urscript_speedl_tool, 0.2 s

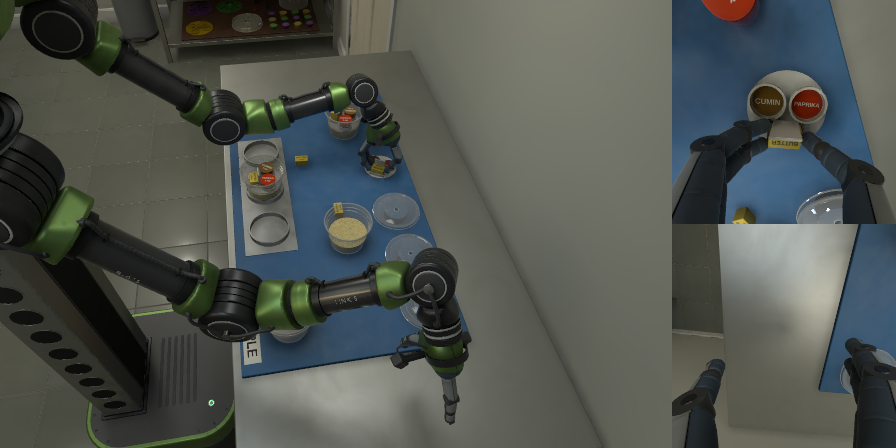R 183 836 324, 0 100 0, -36 0 93, 126, tips 0 -75 146, 12 74 147, -12 74 147. L 137 946 968, -3 100 -4, 93 1 -36, 33, tips 0 27 146, 12 -23 147, -12 -24 147. Base. Camera 985, 1 78 63, 100 -2 0

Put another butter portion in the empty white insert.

speedl(in_tool([0.000, 0.000, 0.000, 0.00, 0.00, 0.00]), a=5) # right
rq_move(0) # right
set_thumb([0.000, 0.000, 0.000]) # right
set_index([0.000, 0.000, 0.000]) # right
set_middle([0.000, 0.000, 0.000]) # right
speedl(in_tool([0.000, 0.000, 0.000, 0.00, 0.00, 0.00]), a=5) # left
rq_move(175) # left
set_thumb([0.000, 0.007, 0.000]) # left
set_index([0.000, -0.011, 0.001]) # left
set_middle([0.000, -0.012, 0.001]) # left
set_base([0.000, 0.000, 0.00])
